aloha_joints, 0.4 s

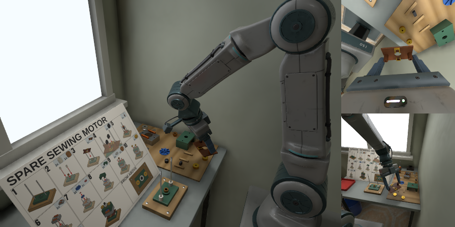R joints 7 8 -4 128 -26 61 -42, 344 -145 143, -31 -34 -89, 74 -68 1, 80. Torso joints 446. Base. Camera 173 511 626, 37 -79 -48, -90 -43 1
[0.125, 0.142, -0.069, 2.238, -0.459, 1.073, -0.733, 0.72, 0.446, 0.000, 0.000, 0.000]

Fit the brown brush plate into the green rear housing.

[0.024, 0.162, -0.020, 2.054, -0.195, 1.377, -0.345, 0.63, 0.446, 0.000, 0.000, 0.000]
